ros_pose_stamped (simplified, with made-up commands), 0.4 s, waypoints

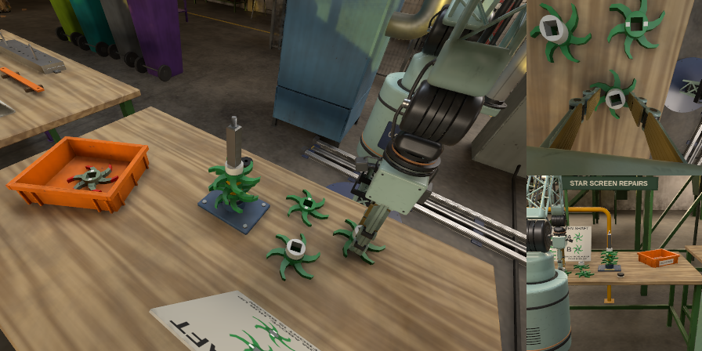R 643 6 816, 0 0 -100, -100 -1 0, 71. Base. Camera 1098 -48 1320, -65 -36 -68, -54 84 8
pose: {position: {x: 0.6433, y: 0.0065, z: 0.8163}, orientation: {x: 0.711, y: -0.704, z: -0.002, w: 0.000}}
gripper: {position: 0.0707}
base: {forward: 0.0000, left: 0.0000, turn_left: 0.000}

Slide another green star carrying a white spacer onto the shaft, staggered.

pose: {position: {x: 0.6431, y: 0.0062, z: 0.8166}, orientation: {x: 0.707, y: -0.707, z: 0.000, w: 0.001}}
gripper: {position: 0.0307}
base: {forward: 0.0001, left: 0.0010, turn_left: 0.001}
